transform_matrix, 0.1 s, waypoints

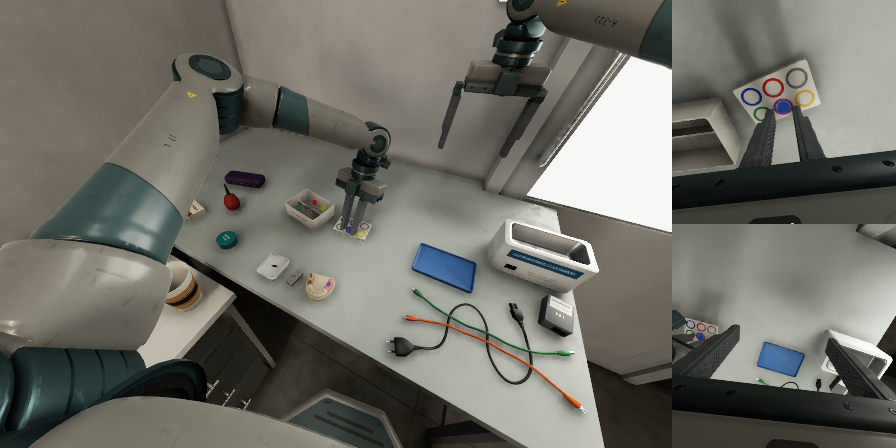R 725 -128 1059, 0 0 -100, 0 -100 0, 128. L 592 134 824, -26 11 -96, -39 -92 0, 26. Camera 134 25 1317, 67 22 -71, 31 -95 0
right matrix: 1.000 0.000 -0.003 0.725 0.000 -1.000 -0.001 -0.128 -0.003 0.001 -1.000 1.059; gripper: 0.128
left matrix: 0.885 -0.387 -0.260 0.592 -0.372 -0.922 0.109 0.134 -0.282 0.000 -0.959 0.824; gripper: 0.026

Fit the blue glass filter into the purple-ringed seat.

right matrix: 1.000 0.000 -0.001 0.725 0.000 -1.000 -0.001 -0.127 -0.001 0.001 -1.000 1.059
left matrix: 0.883 -0.386 -0.269 0.592 -0.369 -0.923 0.114 0.133 -0.292 -0.001 -0.957 0.824
